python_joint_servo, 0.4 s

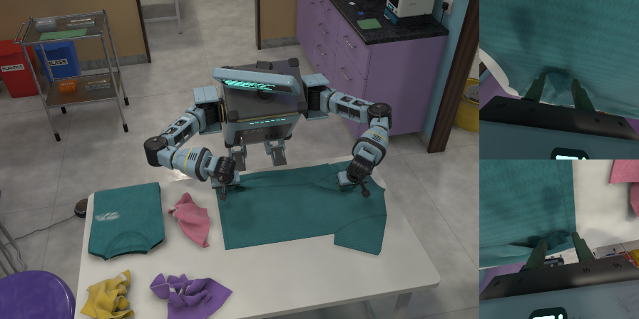R joints 130 46 -88 105 116 -106 64, 436 -225 844, -43 0 -90, -1 -100 0, 50. L joints 138 37 -103 79 117 -107 42, 531 259 848, -43 1 -90, 0 -100 -1, 49. Torso joints 256. Base. Camera 1802 -327 2172, -75 9 -65, 16 99 -5
right.servo_j([2.262, 0.810, -1.531, 1.834, 2.026, -1.854, 1.109])
right.gripper.move(0.050)
left.servo_j([2.416, 0.654, -1.790, 1.374, 2.041, -1.866, 0.735])
left.gripper.move(0.049)
torso.move(0.256)
base.move(0.000, 0.000, 0.000)

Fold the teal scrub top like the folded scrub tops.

right.servo_j([2.421, 0.802, -1.544, 1.801, 1.961, -1.826, 1.067])
left.servo_j([2.522, 0.633, -1.755, 1.322, 1.964, -1.831, 0.702])
torso.move(0.254)
